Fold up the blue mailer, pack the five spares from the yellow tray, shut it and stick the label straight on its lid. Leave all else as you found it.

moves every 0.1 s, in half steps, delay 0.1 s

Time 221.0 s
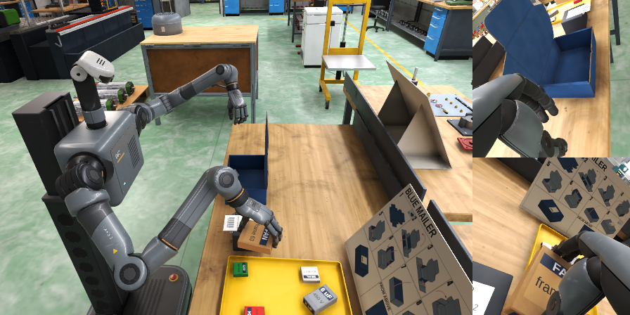C532 R510679428501600500596499471096t515485621i529607623m506601625r483601621e424681391 L492665593487599501446492584034t517478624i526428625m506428625r485427621e407649609

R453504597500490502500
R455502597502490502500
R457502597502490500500t502521505m500495500r500498500
R457504597500492500500
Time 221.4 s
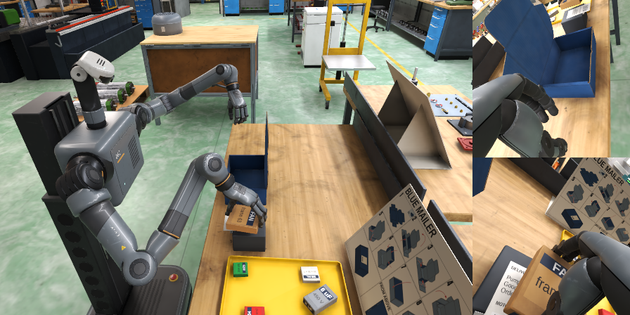C532 R500680449500600500598500478096t516485621i529607623m506601625r483601621e427683398 L492665593487599501446492584034t517478624i526428625m506428625r485427621e407649609

R463502600500492500500
R473502602500492502500
R487502605500492502500e538490559
R501502604502494500500
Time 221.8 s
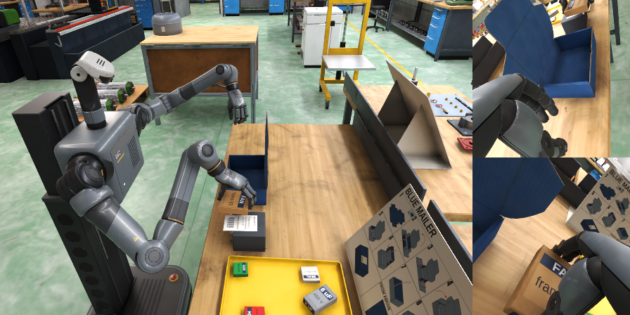C532 R494680471500600499599500484096t516485621i529607623m506601625r483601621e434683409 L492665593487599501446492584034t517478624i526428625m506428625r485427621e407649609

R509500605502494500500
R515500605
R517500605500496500500e544458559
R519500608500494498500e553436542
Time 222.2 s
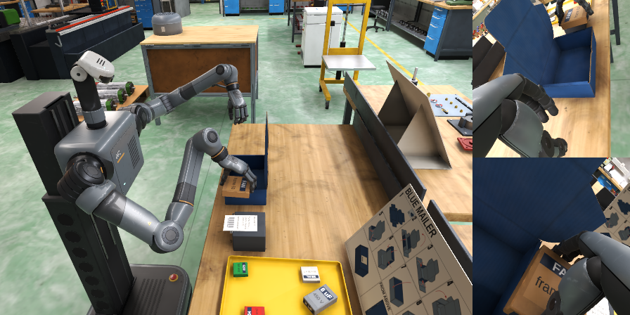C532 R496680494500600499599500487096t516485621i529607623m506601625r483601621e442678424 L492665593487599501446492584034t517478624i526428625m506428625r485427621e407649609

R519498606502494498500e556422538
R519498604502496500500i499488503r500497501e549418545
R517498603502496500500e543412553
R519498604502496500500e534408560
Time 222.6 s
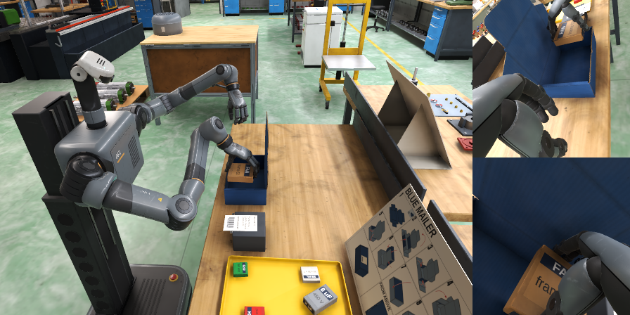C532 R500681517500600499600500491096t516486621i529605623m506601625r483602621e453660435 L492665593487599501446492584034t517478624i526428625m506428625r485427621e407649609

R519500604502494500500e521414570
R519506602e503436580
R515530577504496498500e494470566
R509558549e493488540
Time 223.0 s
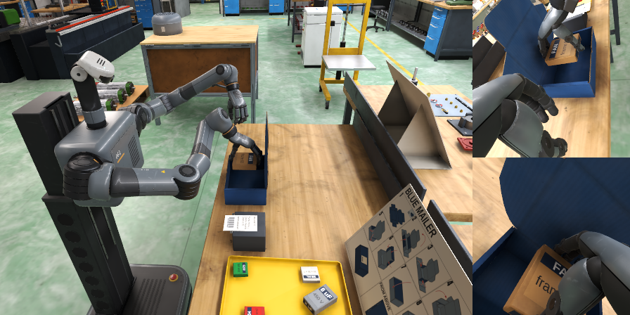C532 R504684537500600499600500494096t517486621i529605623m506602625r482602621e455647450 L492665593487599501446492584034t517478624i526428625m506428625r485427621e407649609

R505576522i500491503m500493501e497494514
R502582504e502492502
R500574498e502492496
R500560498e502492502
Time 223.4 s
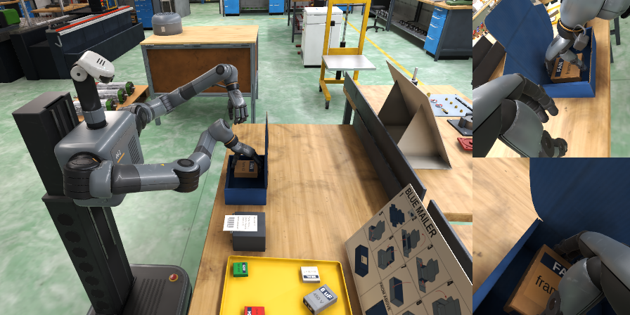C532 R504700540500600500600500494096t517486621i529607623m506602625r482602621e454645453 L492665593487599501446492584034t517478624i526428625m506428625r485427621e407649609

R500542500e500494504
R500530500t500519504i499488503e500496504
R500518498
hold
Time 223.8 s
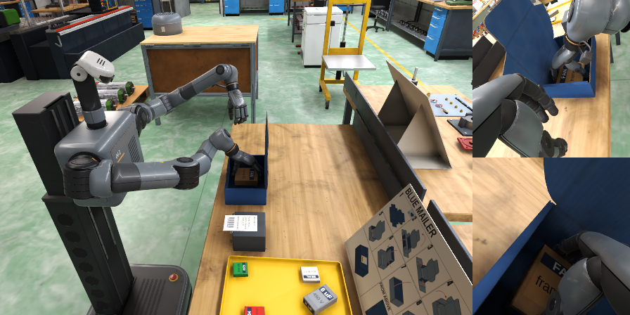C532 R504707540500600500600500494096t516486621i529605623m506601625r483602621e454644453 L492665593487599501446492584034t517478624i526428625m506428625r485427621e407649609

hold
Ri500491503
Rt500516504i500493502m500494500
R500498500t500506502i500496501m500497500r500499500
R500494500t500499500i500499500m500501500r500501500e502486500
R500478500i500501500e506468500
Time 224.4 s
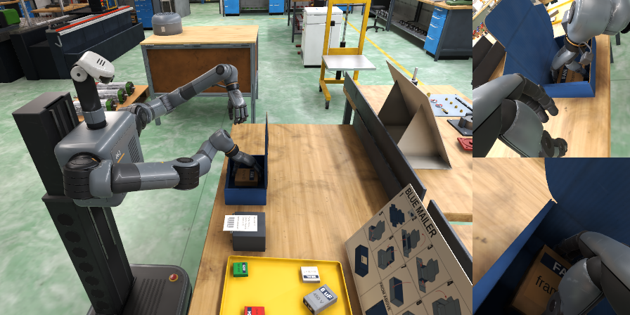C532 R504707540500600500600500494096t516485621i529605623m506602625r482602621e454643453 L492665593487599501446492584034t517478624i526428625m506428625r485427621e407649609

R498462500t501500500i500502500m500502500r500502500e508462501
R496440500t501500500i500501500m500502500r500503500e508462497
R498418498t500498499i500502499m500505499r500505499
R495408488500502500500t500496498i500504498m500508497r499508497
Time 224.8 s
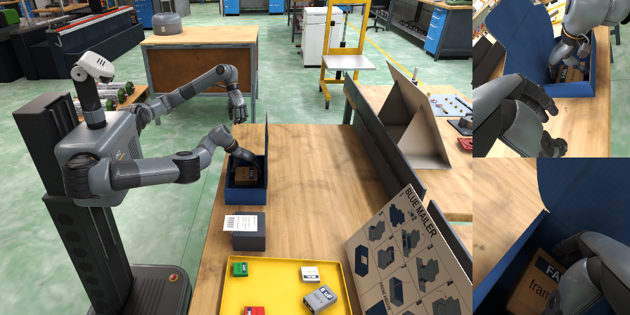C532 R504697540500600500600500494096t517483620i529608623m506604625r482605621e456635452 L492665593487599501446492584034t517478624i526428625m506428625r485427621e407649609

R492412471500504500500t500498499i500503498m500506498r499505498
R488438441500508500500e516468441
R486470411500512500500e518480415
R485492393500514502500t500502500i500503498e513494403
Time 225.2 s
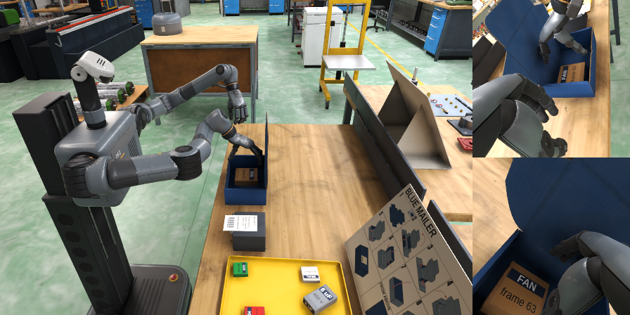C532 R502682531501600500599499490096t517481619i529607623m506611623r482611619e459628440 L492665593487599501446492584034t517478624i526428625m506428625r485427621e407649609

R484498387498514502500t500502500e507500398
R481500389498514502500e499500402
R481500391498514502500e490498407
R481500389498514502500e484500403
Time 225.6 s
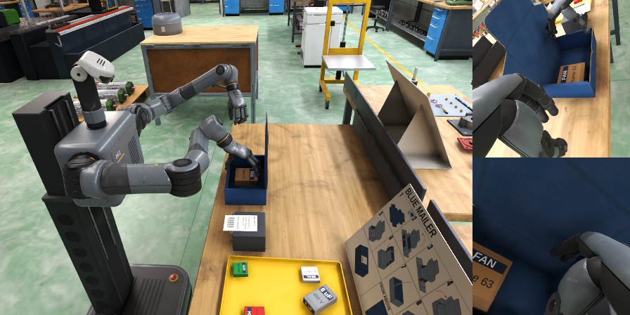C532 R498681508501600501598500480096t517483619i529607623m506611623r482611619e459628419 L492665593487599501446492584034t517478624i526428625m506428625r485427621e407649609

R482500387500516502500e476500402
R483500389500516500500e470498406
R485498389498516500500e464494411
R491498389498516502500e458492413
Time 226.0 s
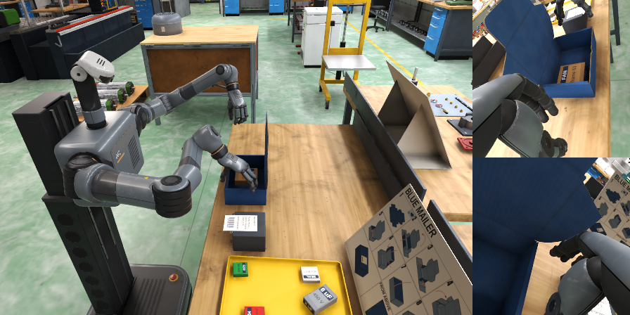C532 R495680484501600501595499469096t517483619i529607623m506611623r482611619e453627398 L492665593487599501446492584034t517478624i526428625m506428625r485427621e407649609

R502500388498516502500e451492417
R521500393500518502500e453492429
R537500396500520502500e458496445
R553498403498520500500e467494460
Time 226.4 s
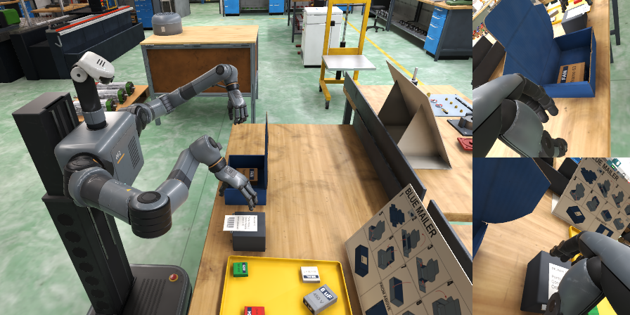C532 R497680461500600501590500457096t517483619i529607623m506611623r482611619e443626383 L492665593487599501446492584034t517478624i526428625m506428625r485427621e407649609

R562500410498520500500e474494470
R566500412498520500500e481508479
R566498412500520500500e487510487
R566498410500520500500e491502491
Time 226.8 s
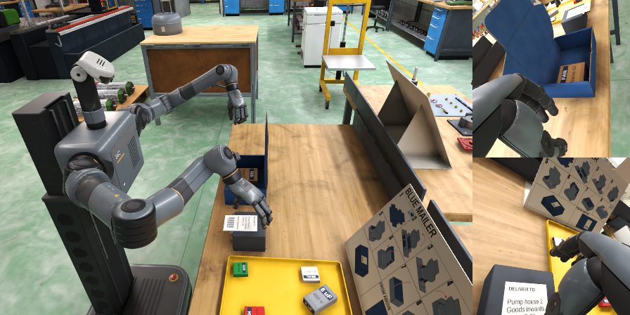C532 R510680441500600500583500445096t517483619i529607623m506611623r482611619e438627378 L492665593487599501446492584034t517478624i526428625m506428625r485427621e407649609

R566500410500520498500e496500498
R566498414500520498500
R568498412500520500500
R566498412498520500500
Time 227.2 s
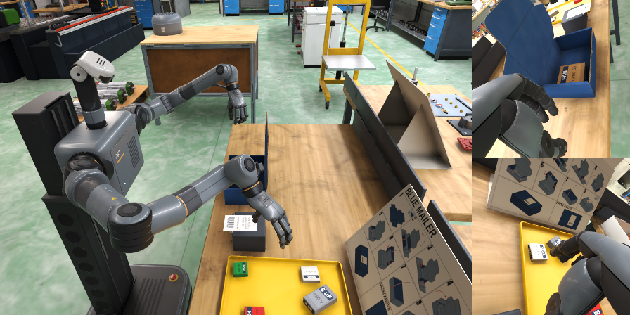C532 R525679423500600501574501433096t517483619i529607623m506611623r482611619e438627378 L492665593487599501446492584034t517478624i526428625m506428625r485427621e407649609

R566498412498520498500
R566498414500518498500
R568498414500520498500e522502526
R568498416498520498500e530500536
